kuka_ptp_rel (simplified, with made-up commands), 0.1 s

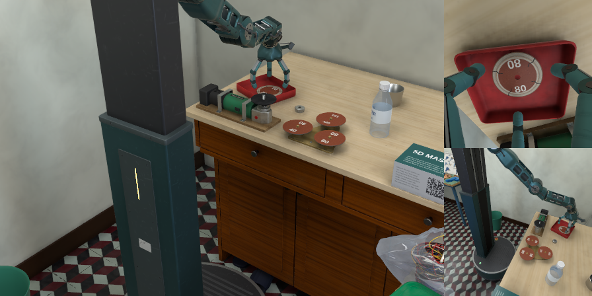R joints -8 44 36 23 -46 144, 649 111 48, 0 0 -100, -83 -55 0, 109, tips 0 -63 152, 54 31 152, -54 31 153. Torso joints 729. Base. Camera -1111 -1014 1014, 68 52 -51, 59 -80 -3

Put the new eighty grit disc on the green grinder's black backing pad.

PTP_REL {A1 0.01, A2 -0.24, A3 0.94, A4 -0.29, A5 -0.66, A6 0.40}
GRIP(109.7)
SET_torso({t1 -0.9})
